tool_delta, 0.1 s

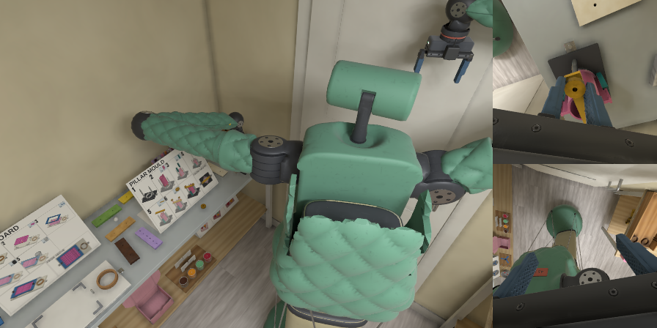R 570 507 899, 0 100 0, 98 0 -21, 110. L -98 1150 1317, 0 100 0, -33 0 95, 27. Base. Camera 1289, -3 69 72, 100 4 0

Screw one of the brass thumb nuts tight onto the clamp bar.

R500500500 L500499502500500553473 B500500500
